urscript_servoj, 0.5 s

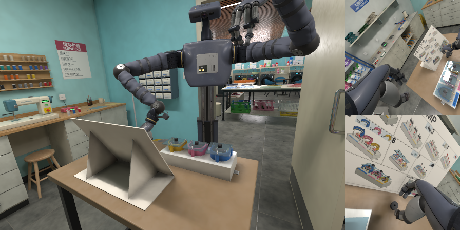R joints 75 53 -122 111 26 -74 129, 461 -316 64, 1 0 -100, 73 -69 1, 38, tips 15 20 125, 24 73 125, 7 73 125, -10 40 66, -21 39 59. L joints 85 30 -47 89 80 -94 5, 570 101 502, 0 0 -100, -65 76 0, 25, tips 15 -27 124, 24 -67 125, 6 -66 125, -10 -40 66, -21 -39 59. Torso joints 870. Base. Camera 1137 -21 415, -95 -20 -25, -19 98 -7
servoj([1.3171, 0.9287, -2.1288, 1.9370, 0.4545, -1.2934, 2.2563]) # right
rq_move(154) # right
set_thumb([0.015, 0.020, 0.125]) # right
set_index([0.024, 0.073, 0.125]) # right
set_middle([0.007, 0.073, 0.125]) # right
set_ring([-0.010, 0.040, 0.066]) # right
set_little([-0.021, 0.039, 0.059]) # right
servoj([1.4843, 0.5184, -0.8219, 1.5593, 1.3973, -1.6323, 0.0838]) # left
rq_move(189) # left
set_thumb([0.015, -0.027, 0.124]) # left
set_index([0.024, -0.067, 0.125]) # left
set_middle([0.006, -0.066, 0.125]) # left
set_ring([-0.010, -0.040, 0.066]) # left
set_little([-0.021, -0.039, 0.059]) # left
set_torso([0.870])
set_base([0.000, 0.000, 0.0000])

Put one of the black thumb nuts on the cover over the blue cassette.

servoj([1.3022, 0.9399, -2.1378, 1.9288, 0.4199, -1.2614, 2.2471]) # right
set_thumb([0.015, 0.019, 0.125]) # right
set_middle([0.007, 0.074, 0.125]) # right
set_ring([-0.010, 0.041, 0.066]) # right
set_thumb([0.015, -0.026, 0.125]) # left
set_ring([-0.010, -0.041, 0.065]) # left
